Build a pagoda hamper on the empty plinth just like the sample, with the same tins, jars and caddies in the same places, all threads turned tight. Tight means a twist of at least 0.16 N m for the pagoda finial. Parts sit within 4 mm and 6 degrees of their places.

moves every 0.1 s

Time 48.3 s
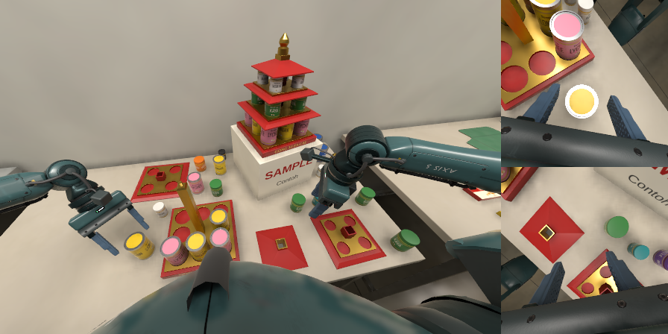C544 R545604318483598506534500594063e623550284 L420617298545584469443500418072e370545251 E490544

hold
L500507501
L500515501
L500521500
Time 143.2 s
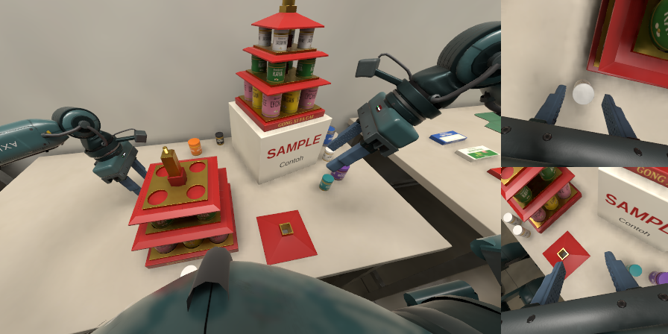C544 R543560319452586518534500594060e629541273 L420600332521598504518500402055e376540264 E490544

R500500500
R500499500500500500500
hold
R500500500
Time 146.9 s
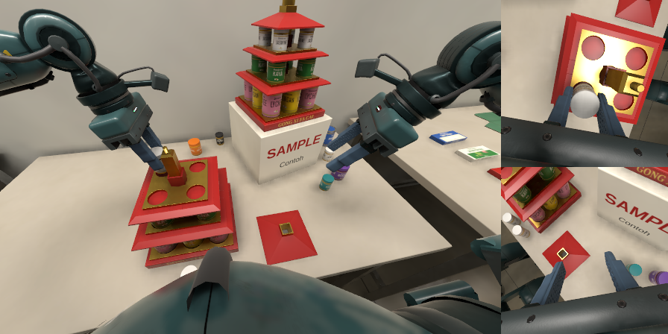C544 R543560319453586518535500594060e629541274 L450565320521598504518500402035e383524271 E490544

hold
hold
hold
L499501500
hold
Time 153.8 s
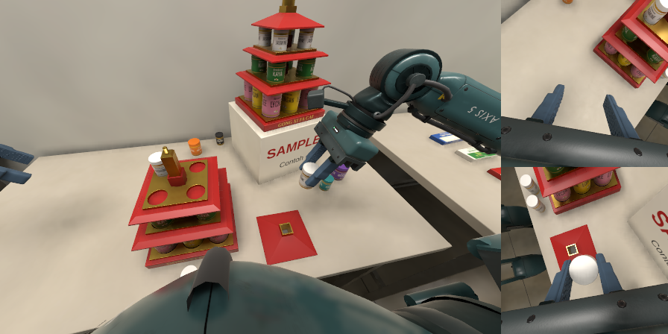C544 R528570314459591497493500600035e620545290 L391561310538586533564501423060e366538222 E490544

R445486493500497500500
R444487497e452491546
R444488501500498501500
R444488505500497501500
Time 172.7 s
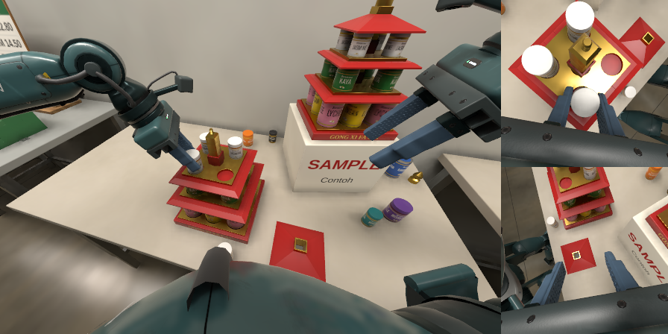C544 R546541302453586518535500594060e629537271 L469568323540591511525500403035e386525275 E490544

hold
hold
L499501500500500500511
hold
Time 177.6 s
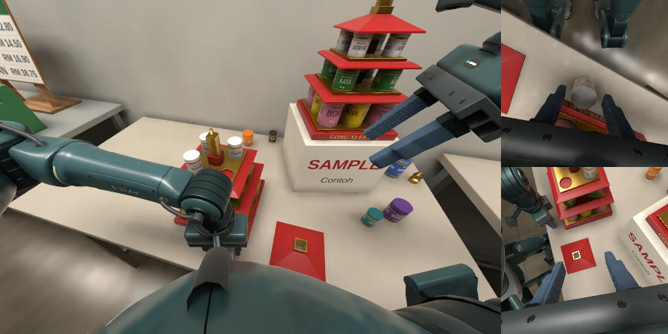C544 R546541302453586518535500594060e629537271 L485608288501600500400501501055e412541297 E490544

L501512500500500500469
L500508500
L500504500
hold
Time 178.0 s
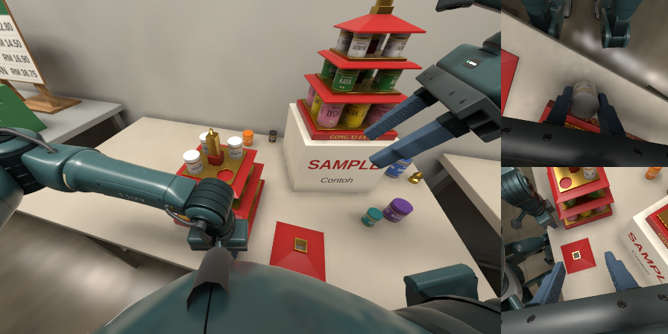C544 R546541302453586518535500594060e629537271 L485611288501600500400501502036e412544297 E490544

L500501500
hold
hold
L500490500
L500478500
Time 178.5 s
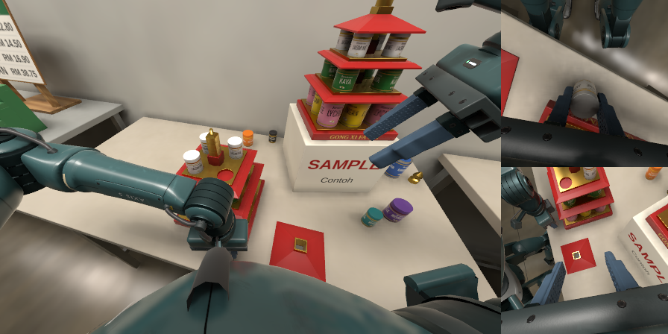C544 R546541302453586518535500594060e629537271 L485610287501600500400501502035e412543297 E490544

L500464501
L500455500
L500448500
L500447502e498467495
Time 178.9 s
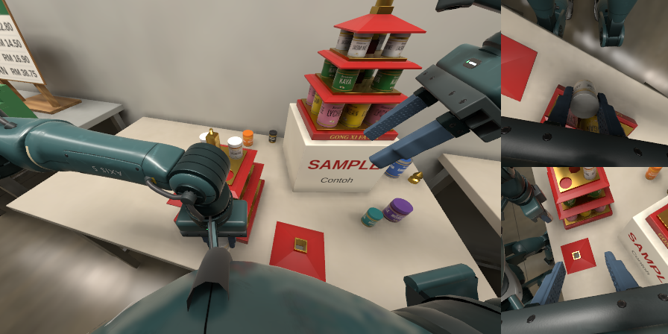C544 R546541302453586518535500594060e629537271 L485592288501600500400501502035e411533296 E490544

L500447508
L500449514
L501452523
L501458532
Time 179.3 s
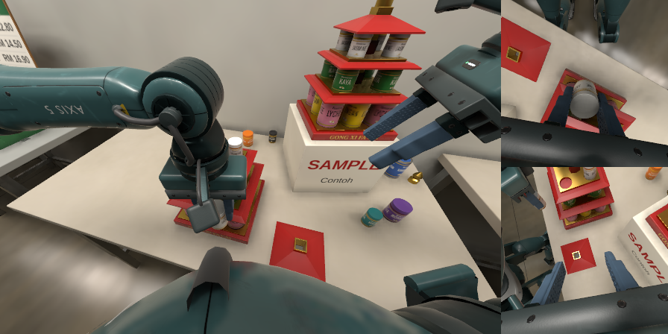C544 R546541302453586518535500594060e629537271 L485571294501600500400501502035e411522294 E490544

L501468540
L501478543
L502489541
L502498535
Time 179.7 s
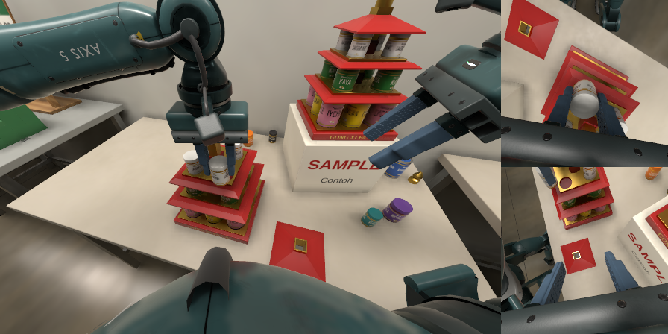C544 R546541302453586518535500594060e629537271 L486561310501600500400501502035e414519294 E490544

L501507524e503503502
L500512514
L500513506
L500511502
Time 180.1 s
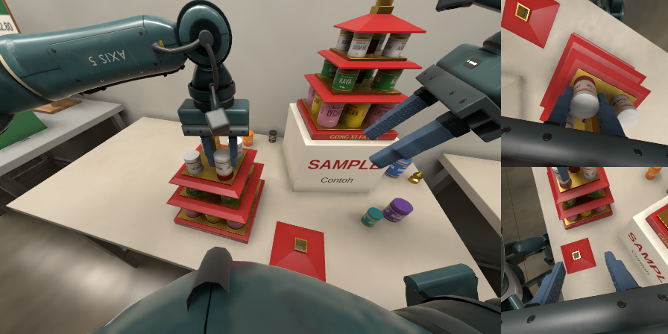C544 R546541302453586518535500594060e629537271 L486564318500600500400500502035e416521295 E490544

L500507500
hold
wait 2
L500500500
L500502500
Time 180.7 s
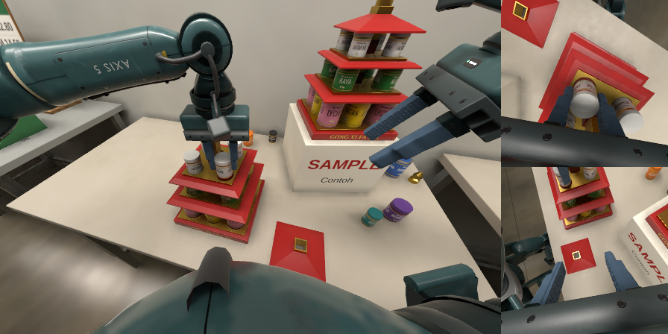C544 R546541302453586518535500594060e629537271 L486566318500600500400500502035e415522296 E490544

L500503500
L500504500
L500505500
L500505500
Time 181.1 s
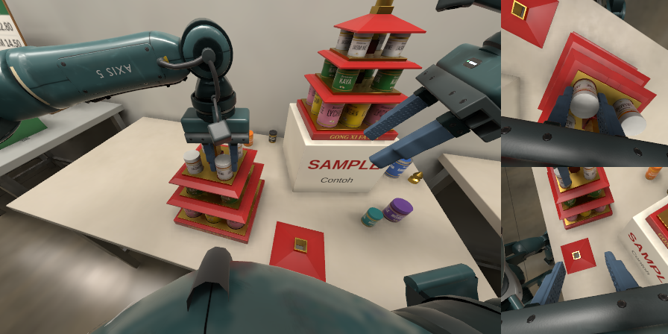C544 R546541302453586518535500594060e629537271 L486568318500600500400500502035e415523296 E490544

L500503500500499499500
hold
L500501499500500500500
hold
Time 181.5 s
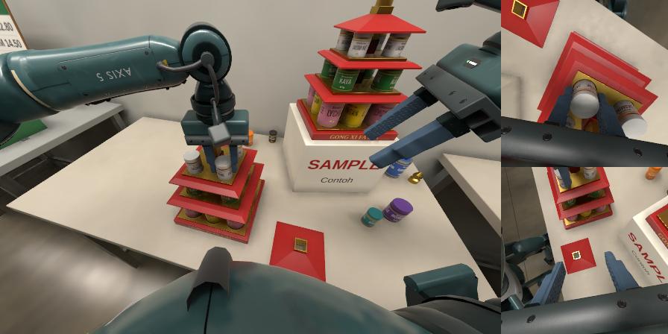C544 R546541302453586518535500594060e629537271 L486569318501600501400501501035e415523296 E490544

L500501500500500500511
R499499500500496500500 L500501500
R498499501500492500500 L500499500
R495503504500488499500 L500489500
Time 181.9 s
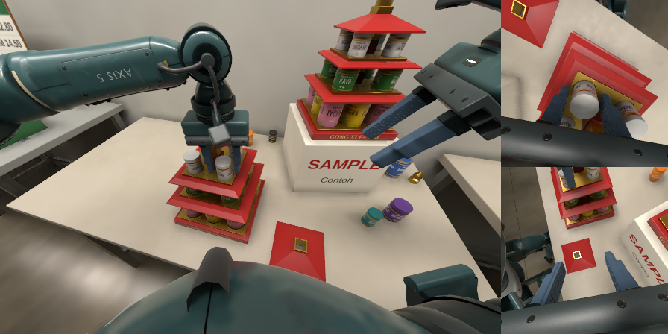C544 R546540302452586515529500596060e629537272 L486569318501600501400501501046e415523296 E490544

R492509506500484499489 L500478500500499500500
R490514508500482499500 L499473498499495500500
R490517508500482499500 L498475495498490500500
R489520507500481499500 L496479490497485500500
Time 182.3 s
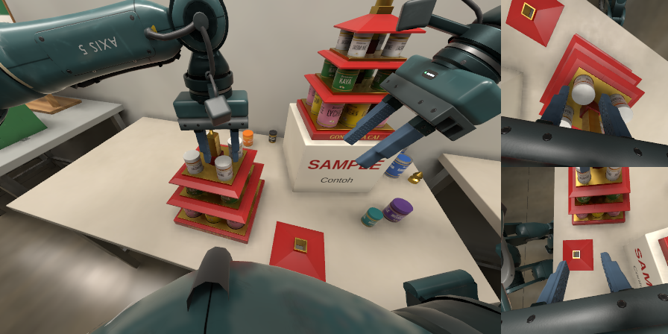C544 R542546305451587503505499600049e626539278 L485559317501600499400501493046e415519295 E490544

R489521506500481499500 L494485486496483499514
R489523505500481499500 L493488483495482499500
R490524504500481499500 L492489481495481499500
R491525502500481499500 L491489480496481499500e485491489
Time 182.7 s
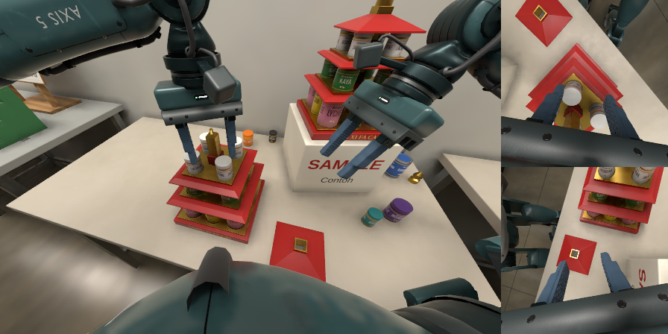C544 R537556307454588489477500597049e623542285 L482553310504600493405501467060e412516292 E490544

R492525500501482498500 L490490480496481498500e483492488
R492526498501482498500 L489491480496481498500e481494487
R493527496501481499500 L489491480496481497500e481496486
R494528494501481499500 L488491480496481497500e480497485
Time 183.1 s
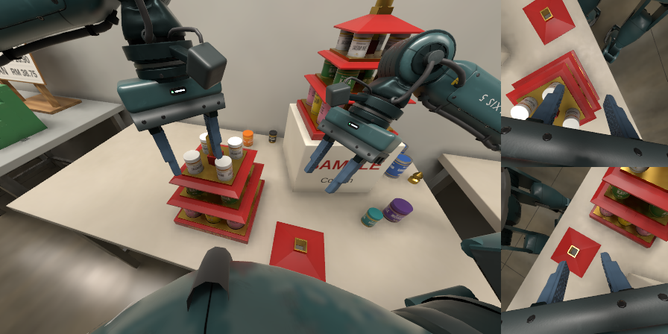C544 R534567307460589478451499587049e619547291 L478549301509599490418502443060e404513286 E490544

R495527492501482499500 L487491481496481497500e479498484
R495527490501481499500 L486492482496481497500e478498482
R496528489501481499500 L485492483496481497500e478498480
R497527488500481499500 L484492485497482497500
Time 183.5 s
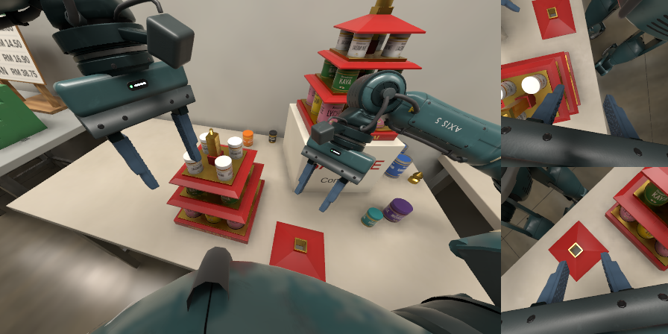C544 R532579303469590470429499571049e616552294 L472546293517598488437501422060e395512279 E490544

R498527486501482499500 L484492486497482496500
R498527485501481499500 L483493486498481496500
R499526484501481500500e494510504 L483493487498481496500
R500523486501482500500e495507504 L482494488498481496500
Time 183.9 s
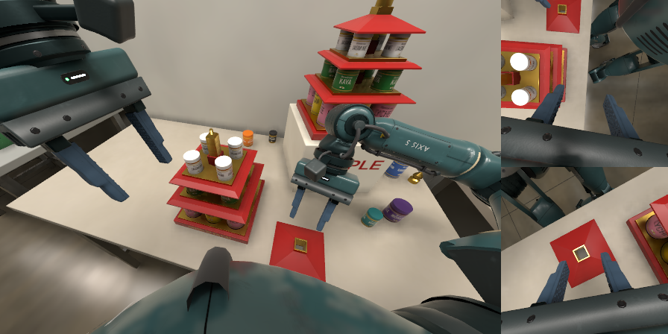C544 R531590297479591463413499548049e613557296 L465543288526596491461502408060e385513268 E490544

R501521487501484499500 L482495489498482496500
R500516491501486499500 L481495491499482496500
R501512494501489500500 L480494492499481496500
R501509497500494500500 L479495493499481496500
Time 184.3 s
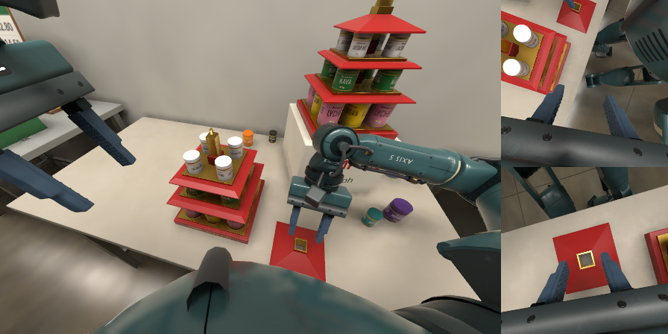C544 R531597292487591461404499529049e611560298 L457540283533594497488501401060e376516256 E490544

R500508499500497500500 L479496494499481496500
L479496496500482496500
L479496497500481496500
L479498497501481496500
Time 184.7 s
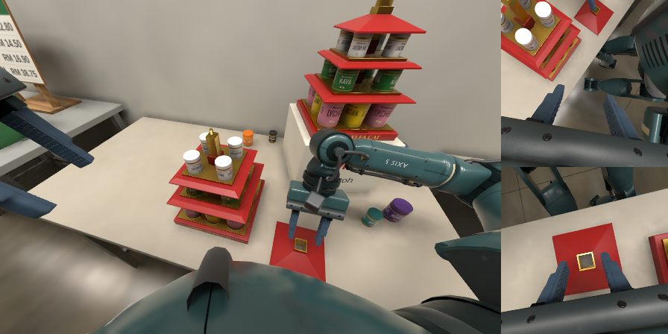C544 R531600292489591461404499526049e610561298 L448539281539592507516501401060e370522243 E490544

L478499498501481496500
L478499499501481496500
L480500501501481496500
L482502501502482497500
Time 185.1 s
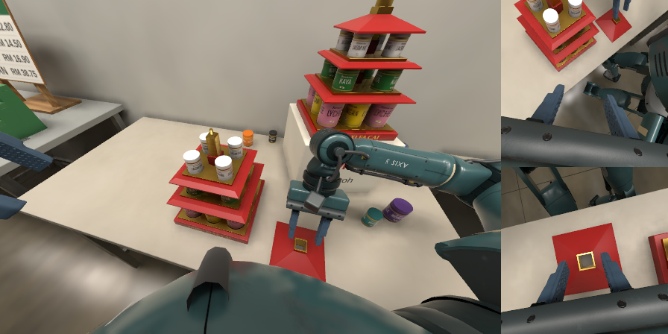C544 R531599292488591461404499527049e610561298 L439538281541589520543500410060e367528231 E490544

L484503501502484497500
L488504502502486497500
L493505502501489498500
L496505501501492499500
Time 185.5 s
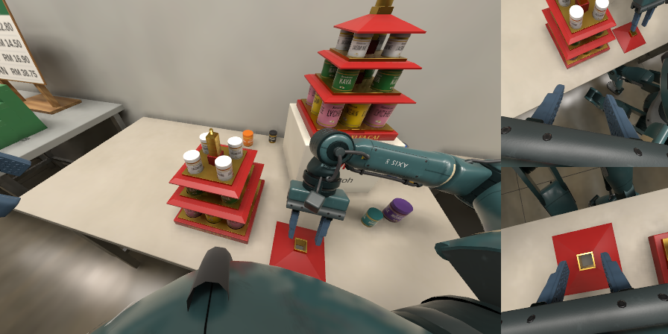C544 R531599292488591461404499527049e610560298 L434540282539587530561500420060e366533223 E490544

L499503501501495500500
hold
L500500500
hold
hold
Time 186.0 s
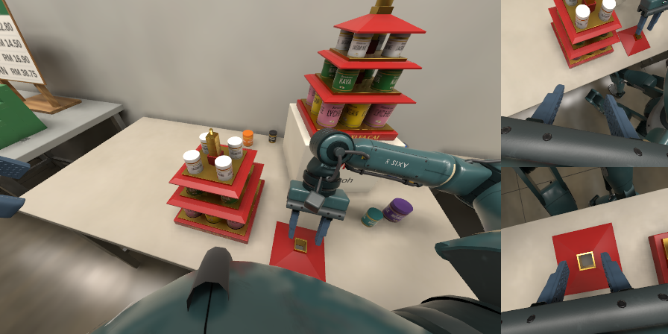C544 R531599292488591461404499527049e610560298 L434541282538587533564501423060e366534222 E490544

R500506500
R500512499
R500517499
R500518500500501500500
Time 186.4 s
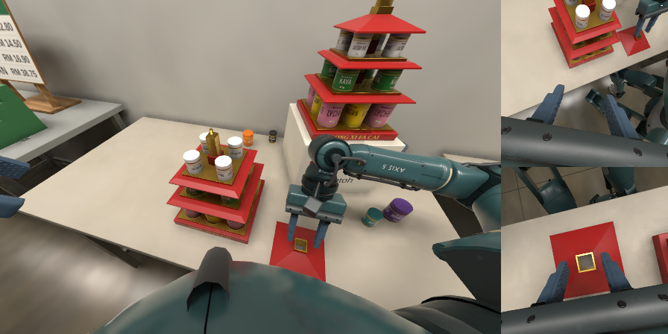C544 R531604292489591461404499527049e610562297 L434541282538587533564501423060e366534222 E490544

R500516500
R501513500500500500469
R501508500
R500504500
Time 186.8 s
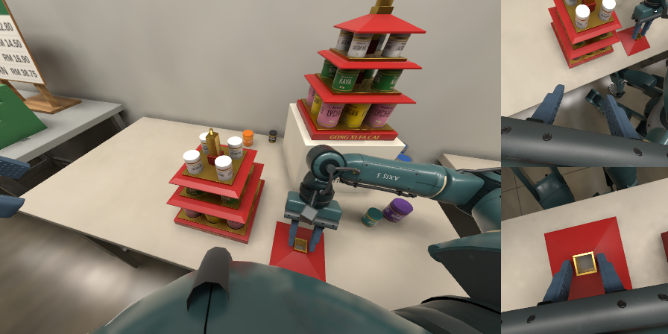C544 R531609292488591461404499527033e611564296 L434541282538587533564501423060e366534222 E490544

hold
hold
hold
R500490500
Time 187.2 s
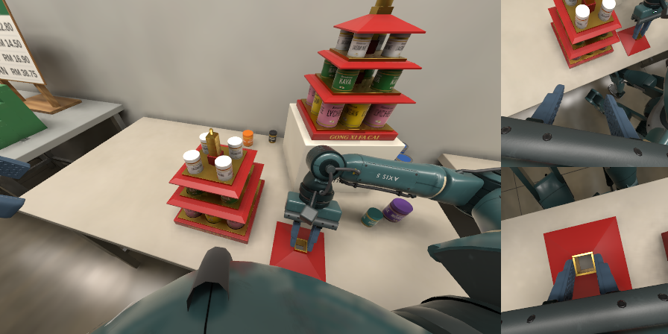C544 R531609292488591461404499527029e611564296 L434541282538587533564501423060e366534222 E490544

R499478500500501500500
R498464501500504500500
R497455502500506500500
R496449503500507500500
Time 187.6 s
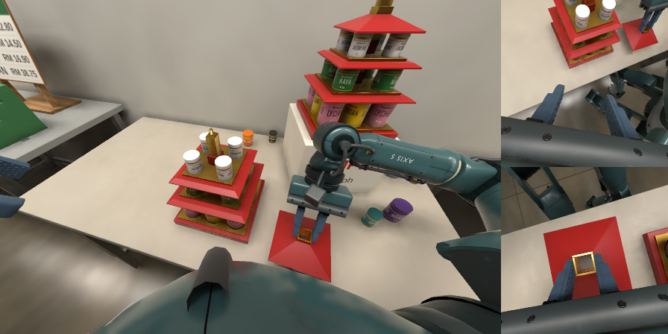C544 R530593293486591462406499533029e610560298 L434541282538587533564501423060e366534222 E490544

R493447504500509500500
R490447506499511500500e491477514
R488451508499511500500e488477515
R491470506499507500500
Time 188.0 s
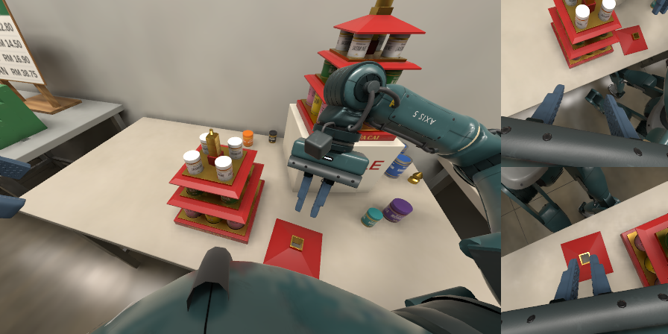C544 R526572295480591464412499547018e607551304 L434541282538587533564501423060e366534222 E490544

R496490502
hold
R500500500500500500531
R501503500502499499500
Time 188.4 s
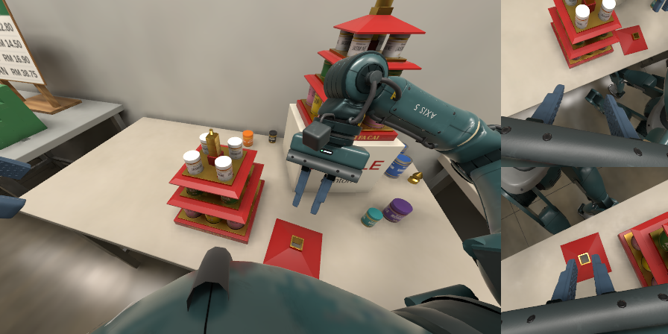C544 R526571295480591464412499547027e606550305 L434541282538587533564501423060e366534222 E490544

R502509499504497498500
R504523498506496497500
R505536497508495496500
R505543497508495496500
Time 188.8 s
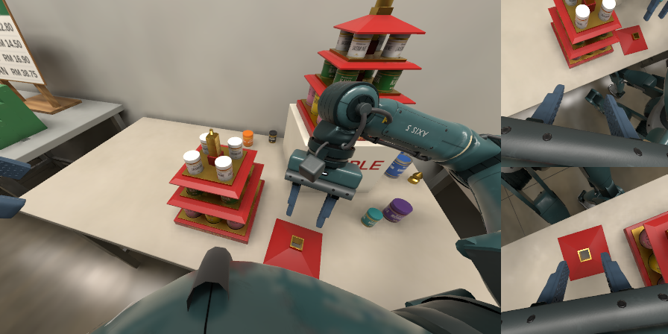C544 R528583294487595472409500542049e606552304 L434541282538587533564501423060e366534222 E490544

R505543497507496497500
R504537498507496498500
R503530498506497498500
R501521499504498499500
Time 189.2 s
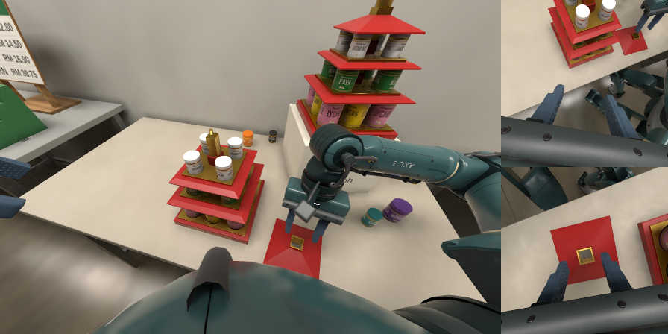C544 R529598293491598480407499537049e607558301 L434541282538587533564501423060e366534222 E490544

R501514500
R501507500
R500503500
hold
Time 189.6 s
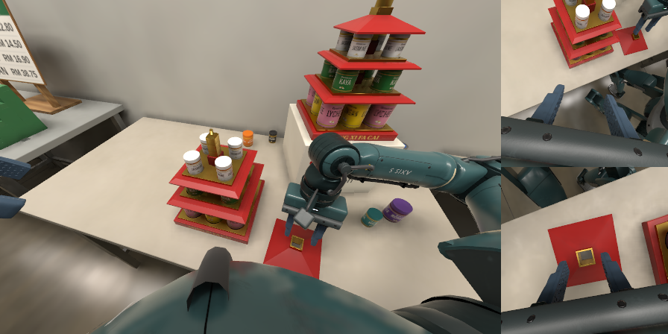C544 R529600293491598481407499537049e608560300 L434541282538587533564501423060e366534222 E490544

hold
R500505500500500499500
R500512500
R500517500
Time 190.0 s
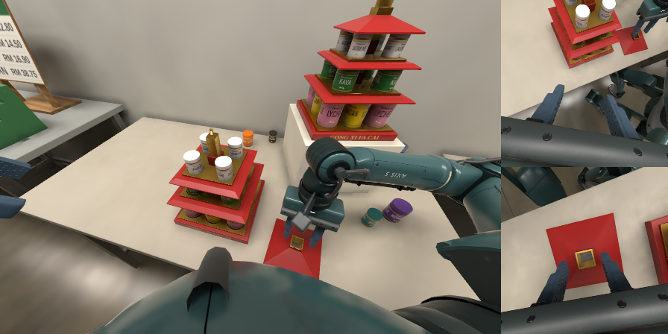C544 R529604293492598481407500537049e608561300 L434541282538587533564501423060e366534222 E490544

R500518500
R500516500
R500512500500500500469
R500507500
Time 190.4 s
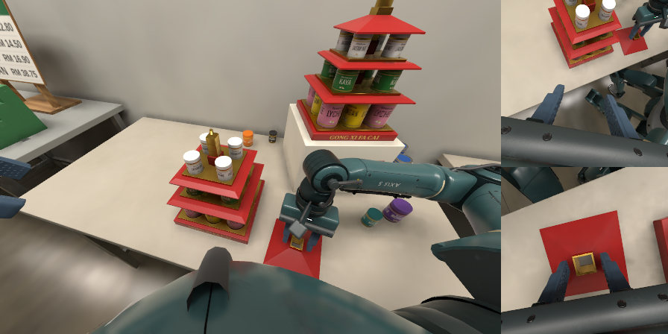C544 R529610293492598480407500536042e608564299 L434541282538587533564501423060e366534222 E490544

R500504501
hold
hold
hold
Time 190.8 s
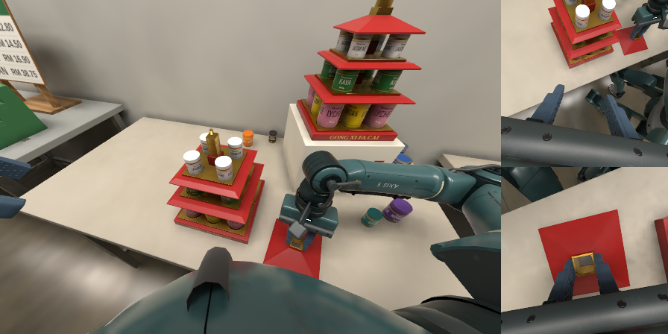C544 R529610294492598480407500536029e608564299 L434541282538587533564501423060e366534222 E490544

R500490500
R500477500e499487506
R499463501
R498454502500499500500
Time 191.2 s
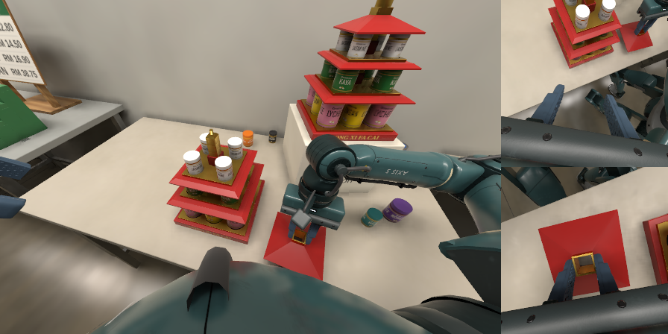C544 R529599294492598481407500536029e607560301 L434541282538587533564501423060e366534222 E490544

R495448503
R493447504
R490446507e484467518
R488447509500499500500e482460517
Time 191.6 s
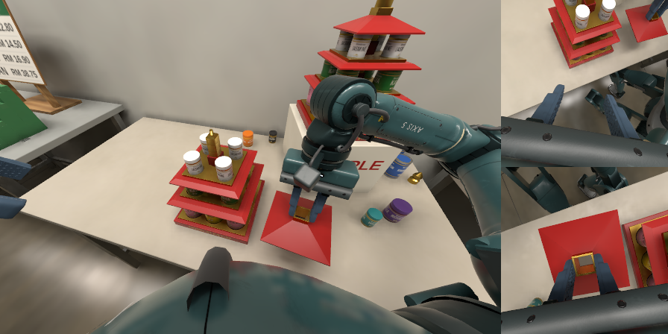C544 R526577296492598481407500536029e602550308 L434541282538587533564501423060e366534222 E490544

R484449511e482456514
R481451513499499500500e479454511
R477453516499499500500e479450507
R474456519500499500500e476454505
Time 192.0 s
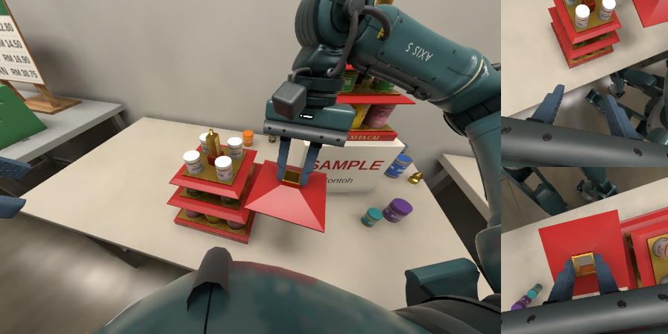C544 R517556302493598479406500534029e593530313 L434541282538587533564501423060e366534222 E490544

R470460521501499500500e471459504
R467463523501498501500e466465504
R464469526500498501500e463467502
R461473528500498500500e460468500
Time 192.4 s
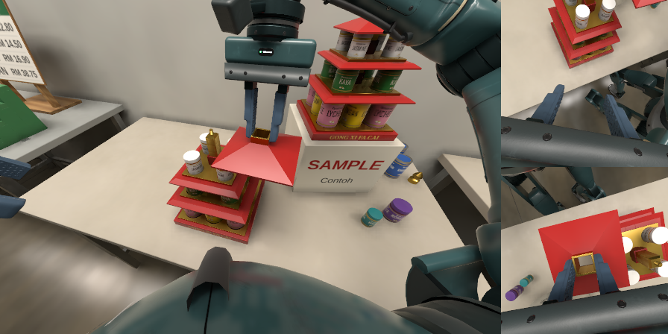C544 R503541313493598479405500531029e579514314 L434541282538587533564501423060e366534222 E490544

R459479530e456473499
R458485530501498501500e454484500
R461493529501498501500e455491500
R465499525500498500500e461492497
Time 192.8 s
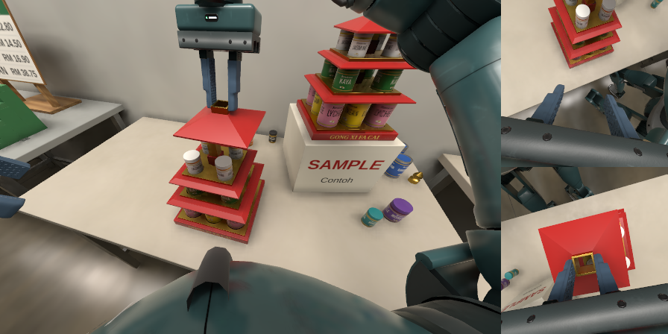C544 R486535325494598480404500529029e560505314 L434541282538587533564501423060e366534222 E490544

R473505520e469496498
R481510514501499501500
R491517508
R497521503500499500500
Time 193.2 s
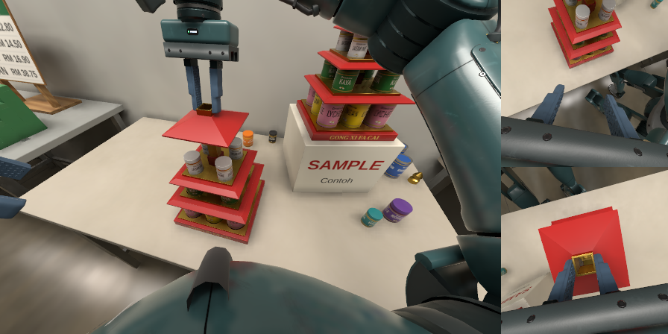C544 R479541330494598480404499527029e550506314 L434541282538587533564501423060e366534222 E490544

R500519501
R500513500
R500506500
hold
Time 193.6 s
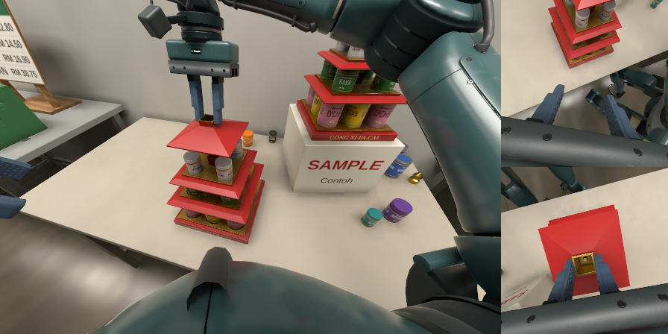C544 R479545330494598480404500527029e551509316 L434541282538587533564501423060e366534222 E490544

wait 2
R500501500
R500503500
R500506500
R500508500
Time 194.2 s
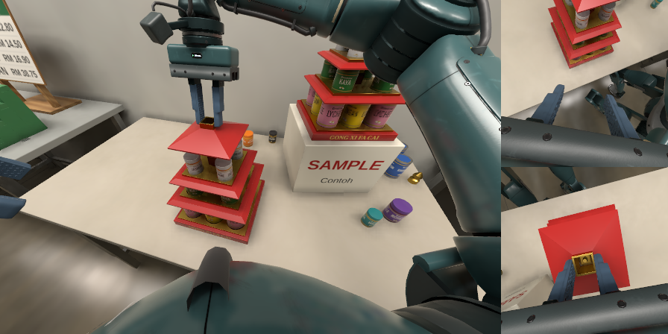C544 R479547330494598480404500527029e552509316 L434541282538587533564501423060e366534222 E490544

R500510500
R501513500
R501514500
R500513500
